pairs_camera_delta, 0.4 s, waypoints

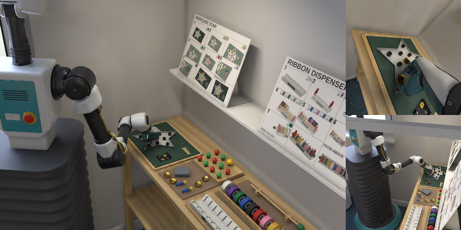R -122 148 2037, -1 87 49, 40 -45 80, 18, tips 15 25 124, 15 71 126, 7 45 63, -10 43 56, -22 42 51. Base. Camera 1160, 1 -87 -49

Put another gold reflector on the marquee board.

position x=+0 y=+0 z=+0 grip=+8 thumb thumb_x=+0 thumb_y=-8 thumb_z=+0 index index_x=+0 index_y=+2 index_z=-1 middle middle_x=+0 middle_y=-2 middle_z=+9 ring ring_x=+0 ring_y=-3 ring_z=+8 little little_x=+1 little_y=-2 little_z=+7 | base forward=+0 left=+0 turn_left=+0.0
